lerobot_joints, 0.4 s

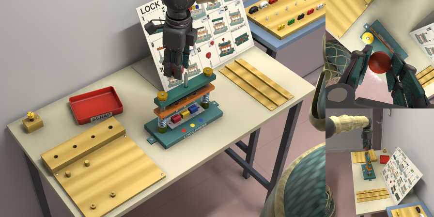R joints 123 41 63 109 112 79 30, 691 -141 250, 1 0 -100, 51 -86 0, 39. Torso joints 576. Base. Camera -97 509 1117, 56 -43 -71, -61 -79 0
{"j1.pos": 123.4, "j2.pos": 40.7, "j3.pos": 63.3, "j4.pos": 109.2, "j5.pos": 112.1, "j6.pos": 78.9, "j7.pos": 29.7, "grip.pos": 35, "t1.pos": 575.7, "forward.pos": 0.0, "left.pos": 0.0, "turn_left.pos": 0.0}

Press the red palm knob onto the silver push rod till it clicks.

{"j1.pos": 124.0, "j2.pos": 44.0, "j3.pos": 61.9, "j4.pos": 109.3, "j5.pos": 111.3, "j6.pos": 79.9, "j7.pos": 26.7, "grip.pos": 28, "t1.pos": 575.6, "forward.pos": 0.0, "left.pos": 0.0, "turn_left.pos": 0.0}
